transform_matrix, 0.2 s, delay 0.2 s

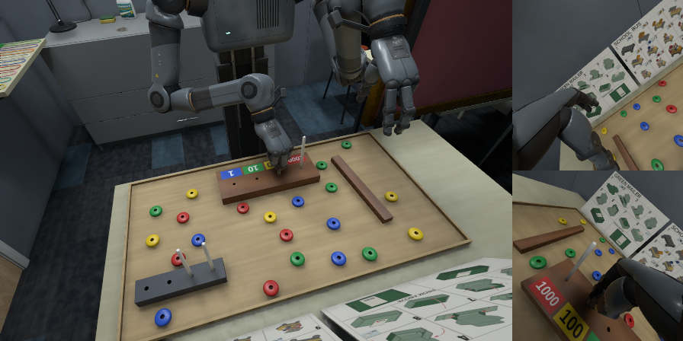R 454 -19 82, -4 0 -100, 97 25 -4, 0, tips 17 38 123, 24 51 125, 6 53 124, -13 42 59. L 590 139 309, 0 0 -100, -100 0 0, 96, tips 17 13 122, 29 -106 123, 6 -107 125, -13 -40 67. Base. Camera 979 -208 631, -68 15 -72, 26 96 -4
right matrix: -0.250 0.967 -0.040 0.454 0.968 0.250 0.001 -0.019 0.011 -0.039 -0.999 0.082; gripper: 0.000; thumb: 0.017 0.038 0.123; index: 0.024 0.051 0.125; middle: 0.006 0.053 0.124; ring: -0.013 0.042 0.059
left matrix: 0.001 -1.000 -0.001 0.590 -1.000 -0.001 0.000 0.139 0.000 0.001 -1.000 0.309; gripper: 0.096; thumb: 0.017 0.013 0.122; index: 0.029 -0.106 0.123; middle: 0.006 -0.107 0.125; ring: -0.013 -0.040 0.067
base: 0.000 0.000 0.000

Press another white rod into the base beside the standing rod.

right matrix: -0.249 0.968 -0.040 0.455 0.968 0.250 0.000 -0.019 0.010 -0.039 -0.999 0.077; index: 0.024 0.054 0.125; middle: 0.006 0.056 0.124; ring: -0.013 0.041 0.062
left ring: -0.013 -0.040 0.066
